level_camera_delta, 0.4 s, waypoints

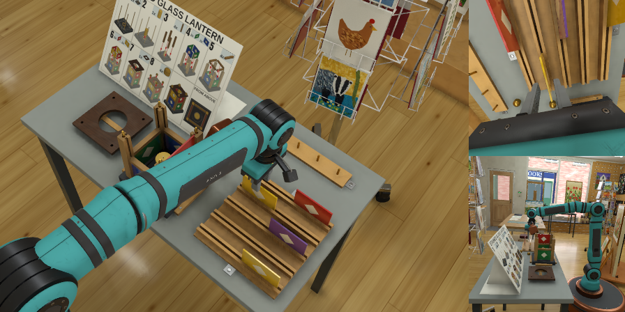R 108 1073 657, 0 100 0, -64 0 -77, 28. Camera 1172, 3 83 56, 100 -4 0

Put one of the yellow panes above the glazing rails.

R500531501500500500500
